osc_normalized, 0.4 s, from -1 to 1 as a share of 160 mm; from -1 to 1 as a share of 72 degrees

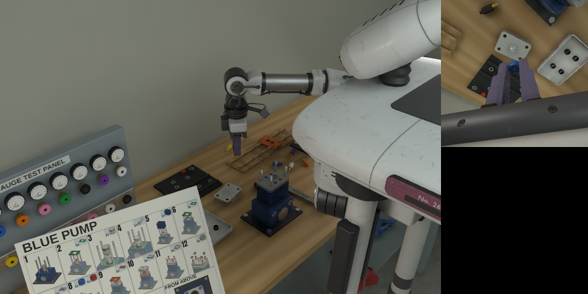R 645 -57 1014, 1 0 -100, -80 61 -1, 14. Base. Camera -176 713 1751, 64 -55 -54, -67 -74 -3

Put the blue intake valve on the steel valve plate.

[-0.500, -0.038, 0.235, -0.001, -0.004, 0.279, 0.83, 0.000, 0.000, 0.000]
